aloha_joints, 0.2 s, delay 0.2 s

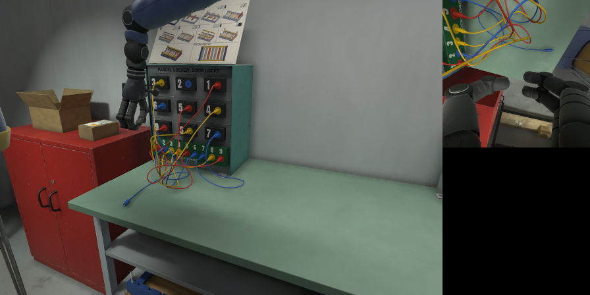R joints 95 21 -105 111 -68 -1 -13, 658 60 242, 1 16 -99, -98 -21 -5, 23, tips 0 -23 159, 15 22 160, -15 22 160. Torso joints 854. Base. Camera -42 -608 464, 86 40 -31, 42 -91 1
[1.663, 0.374, -1.826, 1.943, -1.178, -0.017, -0.234, 0.15, 0.000, -0.023, 0.159, 0.015, 0.022, 0.160, -0.015, 0.022, 0.160, 0.854, 0.000, 0.000, 0.000]

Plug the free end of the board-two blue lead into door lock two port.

[1.653, 0.324, -1.951, 1.960, -1.135, -0.032, -0.875, 0.15, 0.000, -0.024, 0.158, 0.015, 0.022, 0.160, -0.015, 0.022, 0.160, 0.854, 0.000, 0.000, 0.000]
